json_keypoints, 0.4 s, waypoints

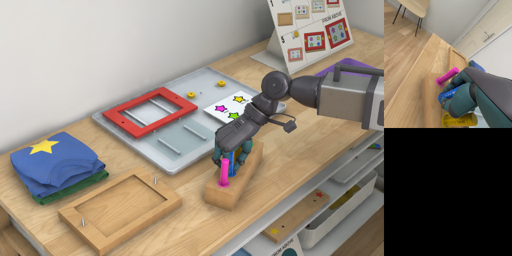R 601 301 72, 4 -1 -100, 33 95 0, 10, tips 16 37 121, 21 62 123, 4 62 123, -9 31 78, -18 32 70. Base. Camera -2 1056 842, 58 -59 -56, -70 -71 3
{"arm": {"points": [595.7, 301.9, 192.2, 595.7, 286.4, 72.3, 605.5, 314.8, 72.4], "thumb": [15.6, 36.8, 120.8], "index": [21.0, 61.7, 122.6], "middle": [3.8, 62.0, 122.5], "ring": [-8.8, 31.3, 78.5], "little": [-18.1, 31.9, 70.3]}, "base": [0.0, 0.0, 0.000]}

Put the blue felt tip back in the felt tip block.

{"arm": {"points": [595.8, 301.6, 192.6, 595.4, 285.1, 72.6, 606.0, 315.6, 72.7], "thumb": [15.7, 36.4, 120.5], "index": [21.1, 63.8, 122.6], "middle": [3.7, 64.0, 122.5], "ring": [-9.2, 31.7, 77.9], "little": [-17.5, 32.3, 70.7]}}
